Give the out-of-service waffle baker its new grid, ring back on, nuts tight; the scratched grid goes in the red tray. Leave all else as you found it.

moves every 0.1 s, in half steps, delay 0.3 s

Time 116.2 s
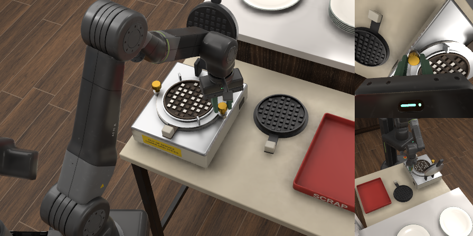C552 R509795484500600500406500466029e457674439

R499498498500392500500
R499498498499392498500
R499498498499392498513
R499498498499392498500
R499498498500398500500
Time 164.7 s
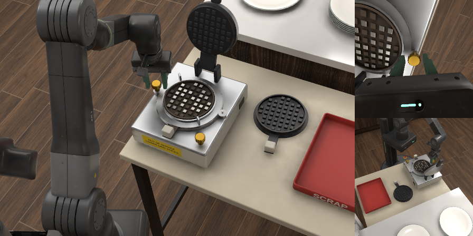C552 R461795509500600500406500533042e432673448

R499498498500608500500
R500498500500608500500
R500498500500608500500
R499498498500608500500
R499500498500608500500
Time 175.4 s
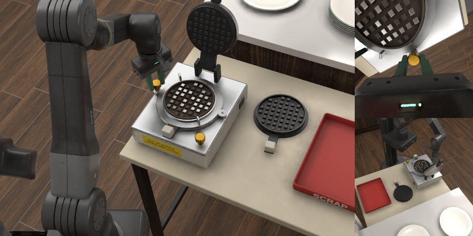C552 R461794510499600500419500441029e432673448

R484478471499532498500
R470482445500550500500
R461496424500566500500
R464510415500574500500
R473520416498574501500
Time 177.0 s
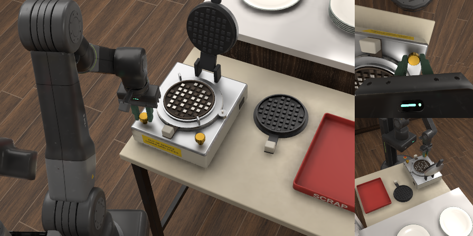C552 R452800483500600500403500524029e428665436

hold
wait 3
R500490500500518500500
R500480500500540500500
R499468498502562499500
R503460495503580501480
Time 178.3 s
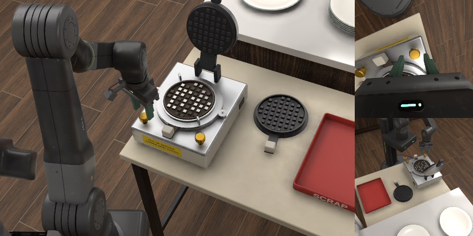C552 R454791482498600505440495580046e428661425

R551492475526564523500
R553492475523564526500
R551490475522562531500
R551490477522560535500
R551490475521558539500
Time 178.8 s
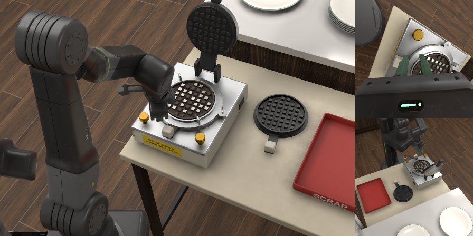C552 R466788477491596528500472596026e434659417

R551490475520556542500
R551488475520554544500
R551490475520552548500
R549492476517548551500
R543496484515540548500
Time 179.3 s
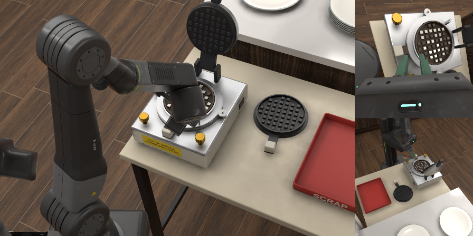C552 R482785469483581557567467567026e448660410

R532504494513532540500
R514518512507520527500
R500532527502510514500
R491538537502504506500
R489538537
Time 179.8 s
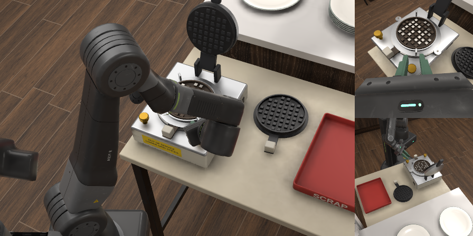C552 R494785466478562575595497531026e465666410

R488532533
R490526526
R494514514
R497504505
R497500499
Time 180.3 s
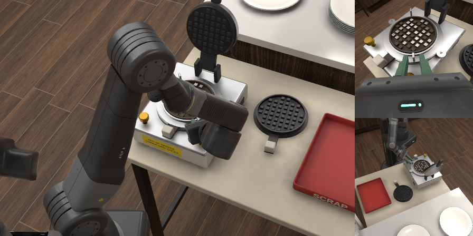C552 R492795475477561576596501529026e472672418

hold
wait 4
R496498501
hold
hold
hold
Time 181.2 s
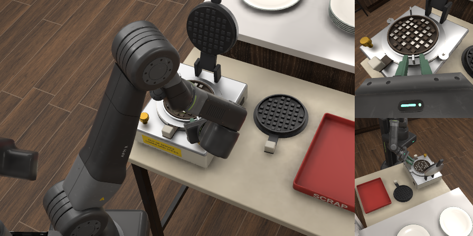C552 R491796476477561576596501529026e473673419

R499500498500500500474
hold
hold
hold
hold
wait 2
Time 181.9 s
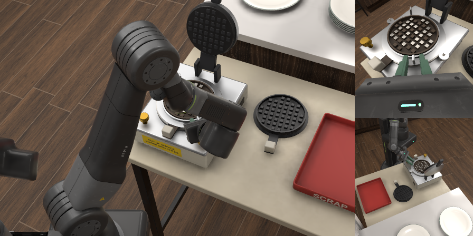C552 R491796476477561576596501529022e473673419

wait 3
R498482501
R499468498
R506460494
R518462486502502499500
R540472473502504499500
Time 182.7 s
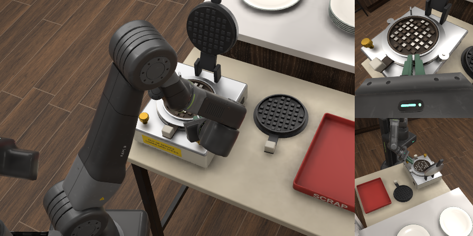C552 R491794476477561576596501529005e471672418

R559484462502504499500
R573492453500506500500
R582496446500508500500
R585496443500508500500
R588496447500506500500
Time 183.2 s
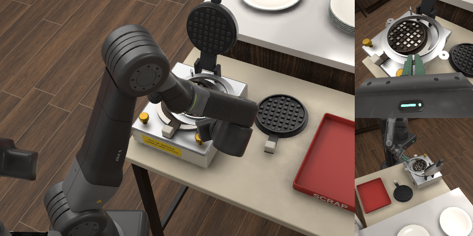C552 R504787468480561577597500525005e471669411

R592496460502508499500
R594498480502510499500
R591498515500510500500
R582496547499510498500
R564494574501508497500
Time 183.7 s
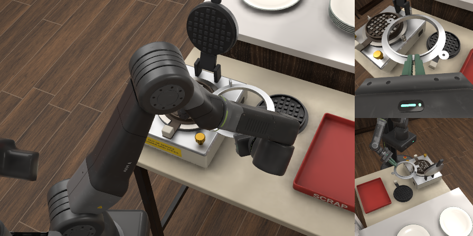C552 R530786456485561578598501518005e482675405

R550494589502508499500
R542494598500508500500
R538494599502508499500
R536494600502508499500
R536496598502508499500
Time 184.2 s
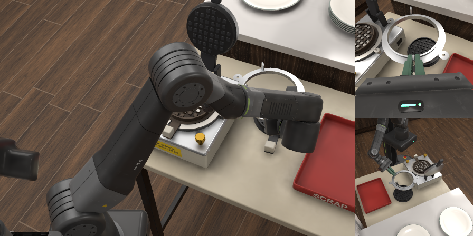C552 R548786476491562578599501510005e488682414

R536494598501508497500
R534494598502506499500
R534494600502506499500
R536494600502508499500
R536494598502508499500
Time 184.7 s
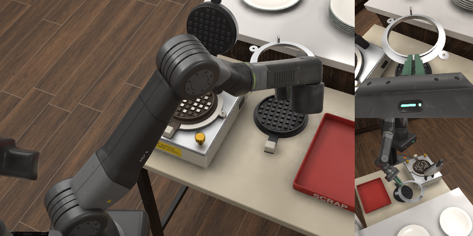C552 R559785502497562579600501504005e492691428

R534494594504508499500
R531502584504506499500
R525510570502506499500
R514518544
R502520520
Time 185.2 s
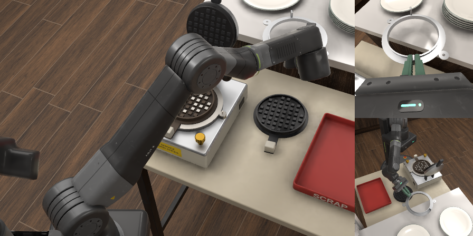C552 R570785528502561579600501497005e495705442

R499512504
hold
hold
hold
R498496501502500499500
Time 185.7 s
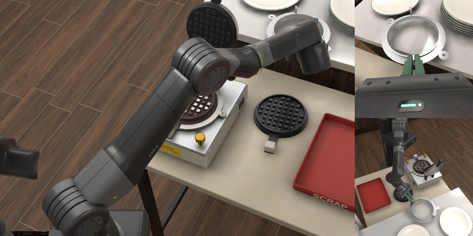C552 R572790534503561579600501495005e497711446

R498498501
R497506499501500497500
R497512499503500497500
R497514499
R497512499
R497510499
R497510499
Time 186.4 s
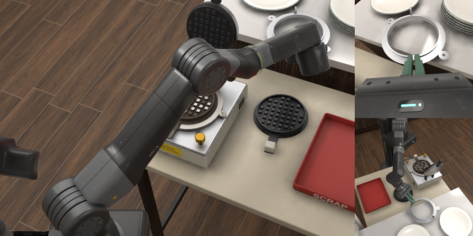C552 R572792535504560580600499495005e497712446

R497506497
hold
hold
hold
R497498499500498500521
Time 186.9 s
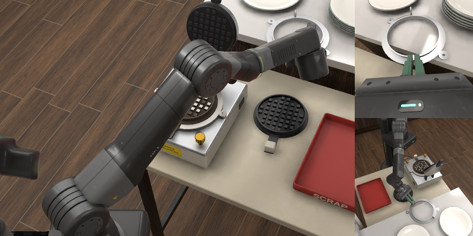C552 R572795535504560580600500495005e498713447

hold
R499498498500500500500
hold
hold
hold
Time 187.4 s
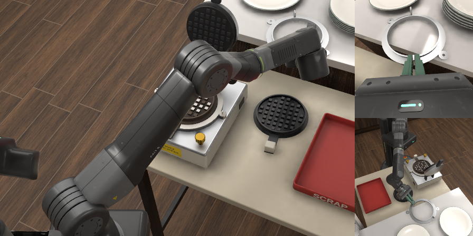C552 R572795535504560580600500496005e498713447

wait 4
R497496499
hold
hold
hold
R496478489
R493458477500500500522
R477444461500502500500
R458444448500506500500
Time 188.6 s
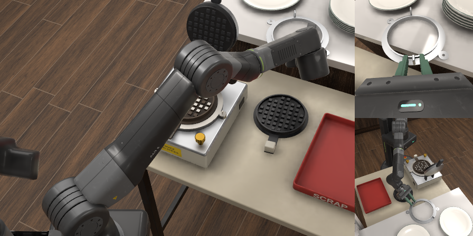C552 R572794534504560580600500496026e497712446

R435460443500508500500
R419480444500508500500
R413492446498510501500
R411494445498510501500
R411494445500510500500
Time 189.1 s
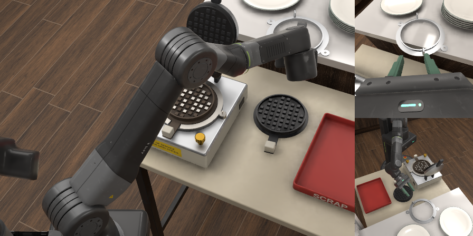C552 R561783522508560580600500491048e490696439

R413494444500510500500
R413494444500510500500
R411494445500510500500
R411494445500510500500
R413494444500510500500
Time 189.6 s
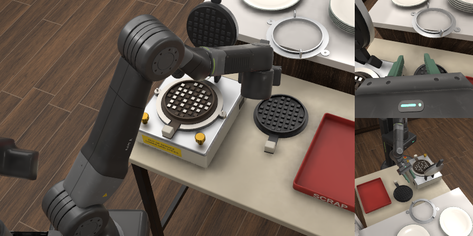C552 R534781505517560578598499479048e471675427

R413494444500510500500
R413494444502510499500
R411496447503510501500
R413496446503510501500
R413494446502510499500
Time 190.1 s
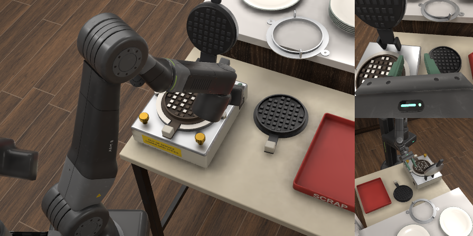C552 R510780490526559577595499469048e456664416

R413494444502510499500
R411496445502508499500
R413498446503508501500
R414506448503510501500
R417520451504510499500
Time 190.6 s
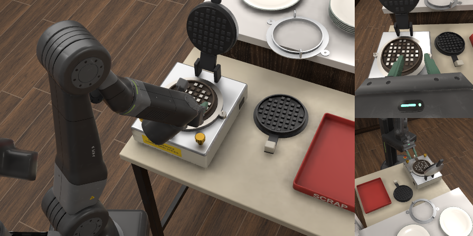C552 R486779474534558575591499459048e441658404

R440538469504506499500
R470552491502504499500
R496552514
R511546528
R515540535
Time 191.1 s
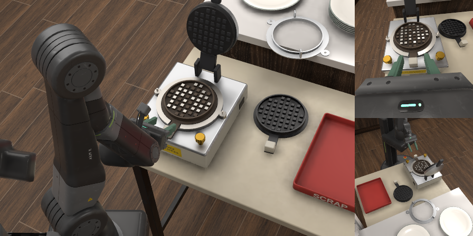C552 R468786464540556573588500452048e450661409

R517536534
R516530531
R512524525
R505514515
hold
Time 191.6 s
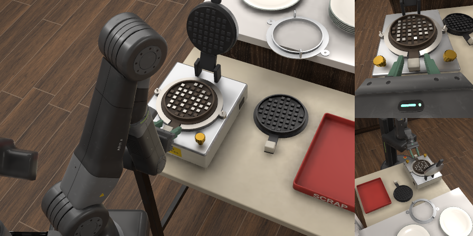C552 R473797473540556573588500452048e469673426

hold
hold
R500498500500500500460
R500500500500500500460
R497500499500500500460
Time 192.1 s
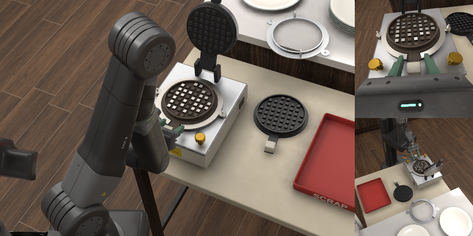C552 R473799475540556573588500452048e470675429

R497500499500500500460
R497498499500500500472
hold
hold
hold
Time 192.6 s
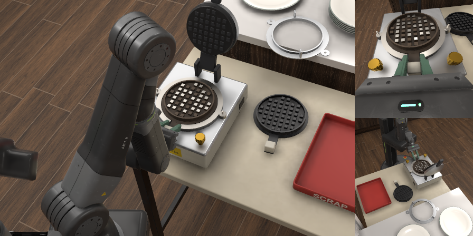C552 R473799475539556573588500452028e470675429

R499482498
R501466497
R511456494
R525456488
R549468476505502496500
R571480467
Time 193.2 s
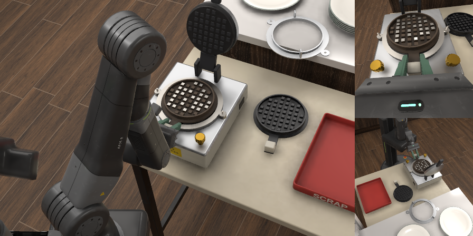C552 R474795474539557572588500453028e462668421

R588490461
R598492458502500499500
R600494459
R602498463
R602504465
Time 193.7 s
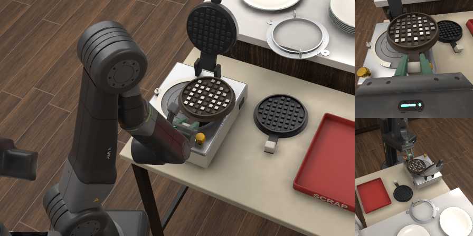C552 R489789467539556573588500452028e460664409

R603508467
R601512468
R599516468
R598518466
R598518466
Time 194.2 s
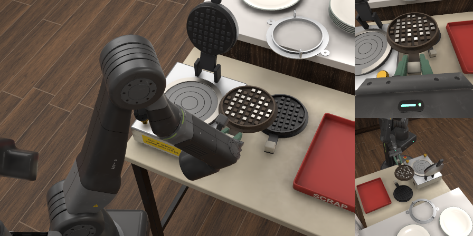C552 R521791456539556573588501453028e473669402

R600518466
R599518468
R599520468
R598518466
R598518466
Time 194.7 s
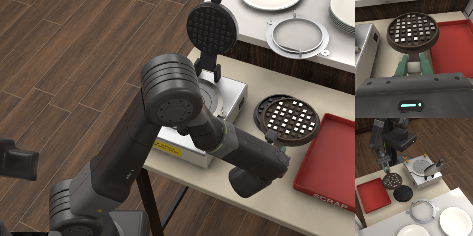C552 R546797447539556573588501453028e486677399

R596520467
R586524472
R570526477
R542528487
R517526494
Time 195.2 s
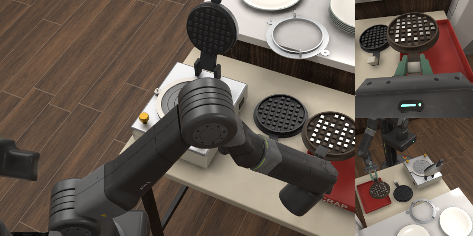C552 R577804437539556573588501453028e503693394

R504514499
hold
hold
hold
hold
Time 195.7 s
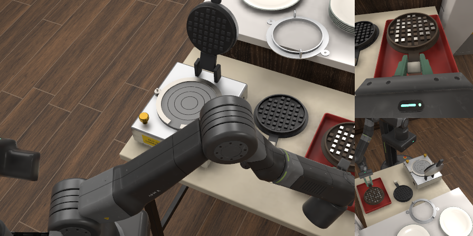C552 R585811435539556573588500452028e508700393

R499496503
hold
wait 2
R499512503503500497500
R499526503
R501532502
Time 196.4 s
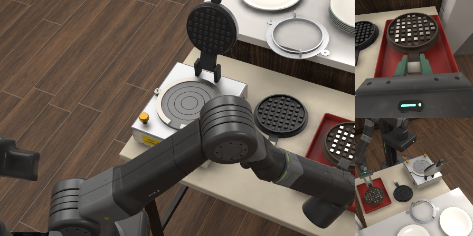C552 R585811435539556573588500452028e508700394

R501530502
R500526500
R498518501
R498506501
R498500501
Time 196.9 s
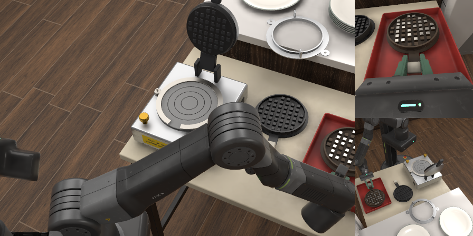C552 R586819436540556573588500452028e512705393

hold
hold
R498498501
hold
hold
hold
R498498501500500500518
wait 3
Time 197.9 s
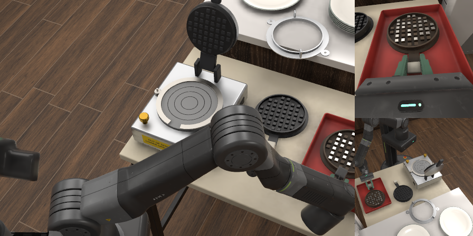C552 R586820436540556573588500452028e513707394

hold
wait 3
R497480497
R492460494500500500503
R479440499
R463434510500498500500
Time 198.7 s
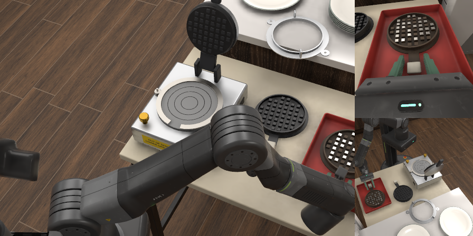C552 R586820436540555573588500452046e513707393

R444458535500494500500
R428490557500492500500
R421504567500492500500
R420506566500492500500
R420506566500492500500
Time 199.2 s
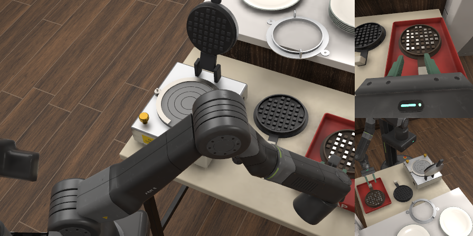C552 R576808440538555574589500455049e503693397

R420506566502492499500
R420508566502494499500
R425506560500494500500
R441504546500494500500
R460502532
